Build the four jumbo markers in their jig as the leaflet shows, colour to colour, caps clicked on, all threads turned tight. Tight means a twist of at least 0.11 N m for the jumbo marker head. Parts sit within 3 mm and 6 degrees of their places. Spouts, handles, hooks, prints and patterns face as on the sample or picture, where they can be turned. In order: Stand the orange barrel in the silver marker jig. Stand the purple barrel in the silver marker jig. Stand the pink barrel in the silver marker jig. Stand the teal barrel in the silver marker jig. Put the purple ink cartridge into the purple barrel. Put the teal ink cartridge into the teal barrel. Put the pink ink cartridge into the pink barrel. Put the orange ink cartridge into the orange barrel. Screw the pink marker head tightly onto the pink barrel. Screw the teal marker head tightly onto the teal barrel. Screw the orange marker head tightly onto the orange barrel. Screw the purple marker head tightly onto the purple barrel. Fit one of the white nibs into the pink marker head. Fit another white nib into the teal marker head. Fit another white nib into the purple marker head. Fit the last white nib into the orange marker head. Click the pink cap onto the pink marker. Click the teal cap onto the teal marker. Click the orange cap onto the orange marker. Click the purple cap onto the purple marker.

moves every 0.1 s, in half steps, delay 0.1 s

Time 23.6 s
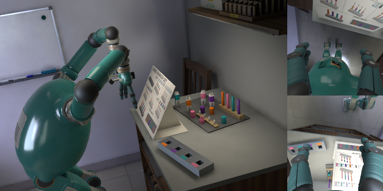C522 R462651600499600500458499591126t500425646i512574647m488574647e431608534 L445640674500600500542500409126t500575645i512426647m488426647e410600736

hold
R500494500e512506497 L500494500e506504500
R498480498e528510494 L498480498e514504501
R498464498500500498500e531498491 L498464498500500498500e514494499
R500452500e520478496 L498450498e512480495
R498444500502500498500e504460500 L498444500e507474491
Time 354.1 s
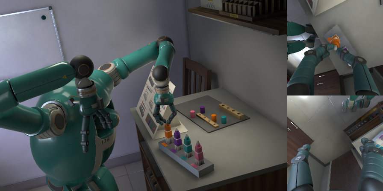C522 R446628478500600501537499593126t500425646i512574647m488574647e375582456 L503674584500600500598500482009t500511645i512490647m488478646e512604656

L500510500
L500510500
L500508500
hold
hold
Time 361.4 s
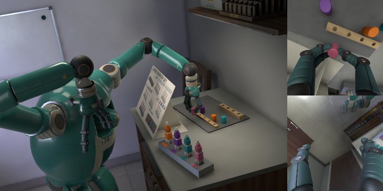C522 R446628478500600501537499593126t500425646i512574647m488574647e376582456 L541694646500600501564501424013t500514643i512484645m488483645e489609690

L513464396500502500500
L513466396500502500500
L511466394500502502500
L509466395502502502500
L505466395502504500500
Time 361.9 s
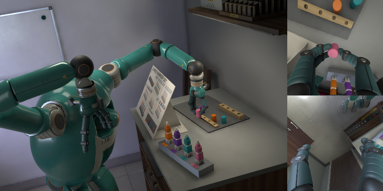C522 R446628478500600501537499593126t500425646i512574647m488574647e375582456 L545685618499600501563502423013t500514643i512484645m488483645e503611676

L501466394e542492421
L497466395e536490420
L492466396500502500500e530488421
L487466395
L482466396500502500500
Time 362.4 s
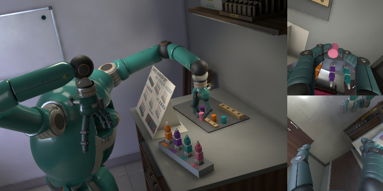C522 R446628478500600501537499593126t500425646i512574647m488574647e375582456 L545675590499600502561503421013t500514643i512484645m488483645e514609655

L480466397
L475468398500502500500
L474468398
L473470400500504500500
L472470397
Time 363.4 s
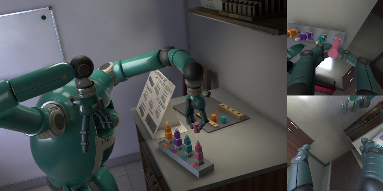C522 R446628478500600501537499593126t500425646i512574647m488574647e375582456 L533662538498600503558504419013t500514643i512484645m488483645e515606608

L501512496
L500508498
hold
L500502500
hold
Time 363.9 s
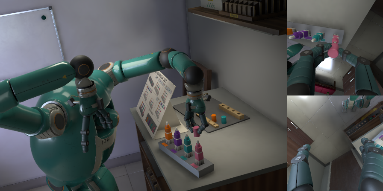C522 R446628478500600501537499593126t500425646i512574647m488574647e375582456 L533664536498600503558503419013t500514643i512484645m488483645e515607606

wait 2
L500510500502500502500
L502520498505500503500
L502522498505500503500
L500518498503500503500
L500518500e499502494
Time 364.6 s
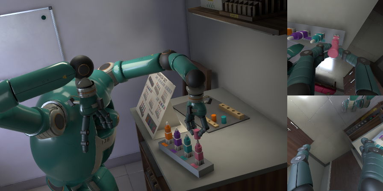C522 R446628478500600501537499593126t500425646i512574647m488574647e375582456 L533667536496600505558507419013t500514643i512484645m488483645e515609604

L500518500
L502520500
L500526500t500465477
L500530500
L500530500
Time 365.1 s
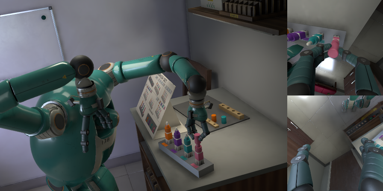C522 R446628478500600501537499593126t500425646i512574647m488574647e375582456 L533673536495600506558508419013t500514643i512484645m488483645e515611603

L500526500
L500524502
L500526502
L500528502t500463474i500532483m500532483
hold
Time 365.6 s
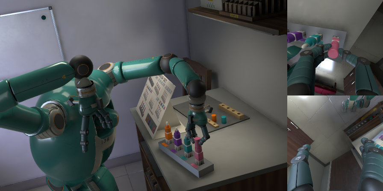C522 R446628478500600501537499593126t500425646i512574647m488574647e375582456 L533677536496600505558507419013t500514643i512484645m488484645e515613603

L500526502
hold
hold
L502514502
L502502502
L500494502
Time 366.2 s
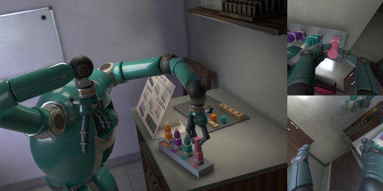C522 R446628478500600501537499593126t500425646i512574647m488574647e376582456 L533677536495600506558508419013t500513642i512484645m488483645e515613603

L500488502
L500486502
L500490500
L500494500
hold
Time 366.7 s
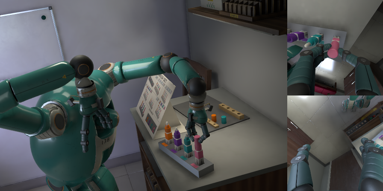C522 R446628478500600501537499593126t500425646i512574647m488574647e375582456 L533675536495600506558508419013t500513642i512483645m488483645e515612604

hold
hold
L500506500
L500512500
L500514500
L500508500
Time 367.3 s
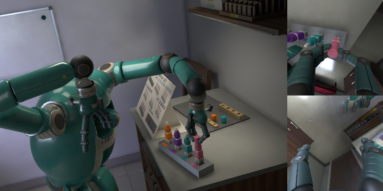C522 R446628478500600501537499593126t500425646i512574647m488574647e375582456 L533675536495600506558508419013t500513642i512483645m488483645e515612604

L500504500
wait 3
Lt500480490i500518493m500518493
L500498500t500500499i500501500m500501500
Lt500501500i500499500m500499500
L500494500t500502500i500498500m500498500
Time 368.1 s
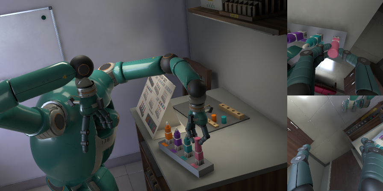C522 R446628478500600501537499593126t500425646i512574647m488574647e375582456 L533676536495600506558508419015t500515643i512483646m488482646e515613604

L500482500t500502500i500497500m500497500
L501468504500498500500t500508501i500492500m500492500
L512466527500488500500t500511502i500491500m500491500
L527474555500476500500i500493500m500494500
L540492579498468498500
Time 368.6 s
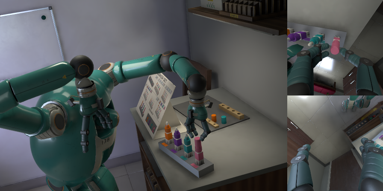C522 R446628478500600501537499593126t500425646i512574647m488574647e375582456 L534671538495600506561508421031t500523644i512475646m488475646e516610606

L545508592498464498500
L546518596500464500500
L545520594500464500500t500501500
L545522594500462498500
L545522594498462498500
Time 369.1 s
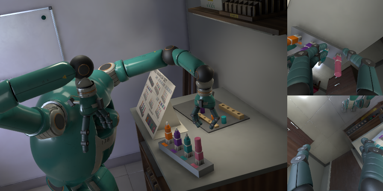C522 R446628478500600501537499593126t500425646i512574647m488574647e375582456 L545672562495600503583506444039t500528645i512472646m488472646e519610628

L545522594498462498500
L545522594500464498500e490502565
L547524594500464498500e489502559
L545524594500464498500e488506555
L545524594500464498500e487508550
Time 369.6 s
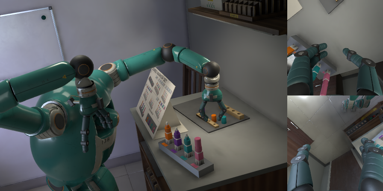C522 R446628478500600501537499593126t500425646i512574647m488574647e375582456 L557678588497600501597504476040t500529645i512472646m488472646e517611647

L547520594500462498500
L545526594500462498500
L543526592500464498500
L545526592500464498500
L542530587500464498500
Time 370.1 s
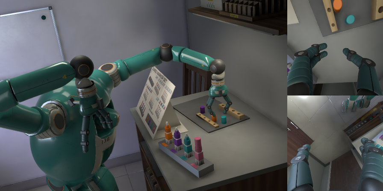C522 R446628478500600501537499593126t500425646i512574647m488574647e375582456 L569685613498600500599502511040t500529645i512472646m488472646e513614659

L535532573500468498500
L527532555500476498500
L515526532502486498500
L507522514502492498500
L503514503
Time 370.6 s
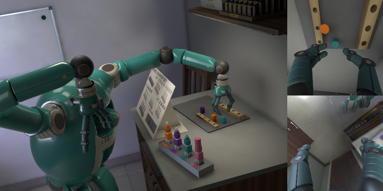C522 R446628478500600501537499593126t500425646i512574647m488574647e375582456 L577693630498600500594501535040t500529645i512472646m488472646e513619662

L500510500
hold
L500504500
L500502500
hold
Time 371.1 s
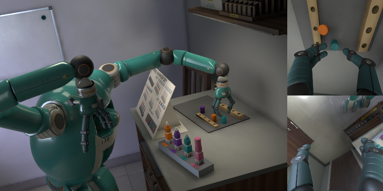C522 R446628478500600501537499593126t500425646i512574647m488574647e375582456 L577695631499600501593500537040t500529645i512472646m488472646e513620662

hold
hold
L500514500
L498528500t500489497i500508498m500508498
L498534500t500498500i500502500m500502500
L500530498t500490498i500508499m500508499
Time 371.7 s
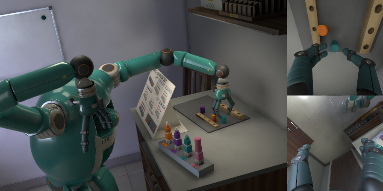C522 R446628478500600501537499593126t500425646i512574647m488574647e375582456 L577698631499600501593501537036t500527645i512473646m488474646e513621662

L500522500t500478491i500518495m500518495
L500512500t500497500i500503500m500503500
Lt500510503i500495502m500494502
L500504500t500512504i500493502m500491503
hold
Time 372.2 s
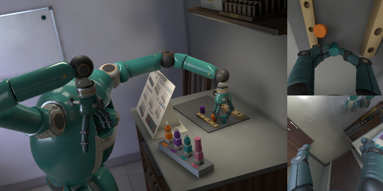C522 R446628478500600501537499593126t500425646i512574647m488574647e375582456 L577703631499600501593500537023t500520644i512479645m488481645e513624661

Lt500502501i500498501m500498501
Lt500495500i500504500m500505500
Lt500487500i500512500m500512500
Lt500488496i500509497m500510497
Lt500497500i500503500m500503500
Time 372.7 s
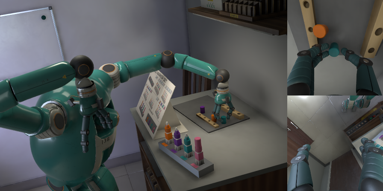C522 R446628478500600501537499593126t500425646i512574647m488574647e375582456 L577703631499600501593500537026t500522646i512479647m488479647e513624661

Lt500494498i500505499m500505499
Lt500478491i500517494m500517494
Lt500464479i500530486m500529486
Lt500460473i500534482m500533482
L498498500t500464476i500532484m500530484
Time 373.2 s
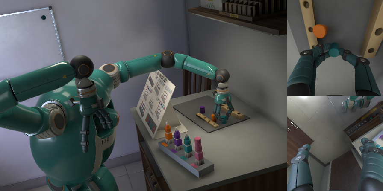C522 R446628478500600501537499593126t500425646i512574647m488574647e375582456 L577703631499600501593500537015t500515645i512483646m488485646e513624661

L497486495500504500500t500467479i500531485m500528486
L492470488500510500500t500469481i500530486m500527487
L480458471500520500500i500529486m500526487
L466452451500528500500t500470482
L455454437500534502500t500474486i500525489m500522490e496466501
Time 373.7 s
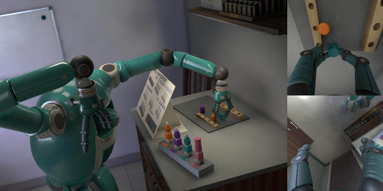C522 R446628478500600501537499593126t500425646i512574647m488574647e375582456 L575698628499600501596500529014t500514644i512482646m488485646e513621662

L450456429500536502500t500479490i500521491m500518492
L449458427500536502500
L449460427500538502500
L447462425500538502500
L447464425500536502500
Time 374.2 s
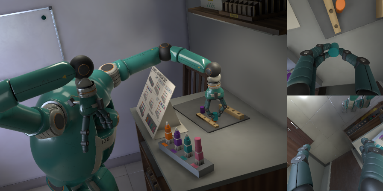C522 R446628478500600501537499593126t500425646i512574647m488574647e375582456 L562686609499600501600501496015t500515645i512482646m488485646e512613661

L447462425500538502500
L449464427500538500500
L449464427500536500500t500479490i500520492m500517493e508478465
L447462425500536502500
L447462427500538502500
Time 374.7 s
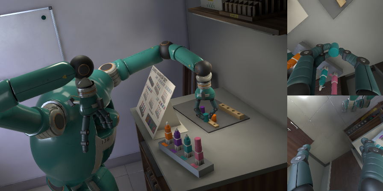C522 R446628478500600501537499593126t500425646i512574647m488574647e375582456 L548676589499600501593501462015t500515645i512482646m488485646e515609653

L449462427500538502500
L449464427500536502500
L447464425500536500500
L447468425500538500500
L447470425500536502500e501480433
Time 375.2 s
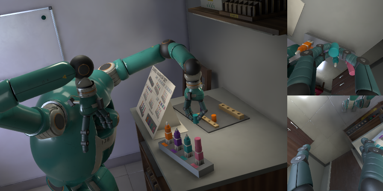C522 R446628478500600501537499593126t500425646i512574647m488574647e375582456 L534666569499600502575502433015t500515645i512482646m488485646e517605640

L455480437500530502500e499484440
L463490447500526500500
L477504466500518500500
L487510483500510500500
L495512495
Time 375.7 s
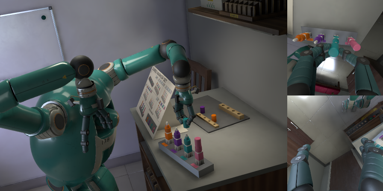C522 R446628478500600501537499593126t500425646i512574647m488574647e375582456 L523662553499600503554503416015t500515645i512482646m488485646e517602625

L500510500
hold
L500504500t500480491
L500502500
hold
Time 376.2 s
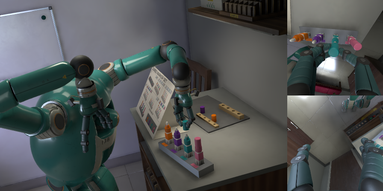C522 R446628478500600501537499593126t500425646i512574647m488574647e375582456 L523664553499600503553503415015t500515645i512482646m488485646e517603625

hold
L500508500t500480491i500519492m500516493
L498518498502500500500
L498522498
L500520498502500498500t500481491
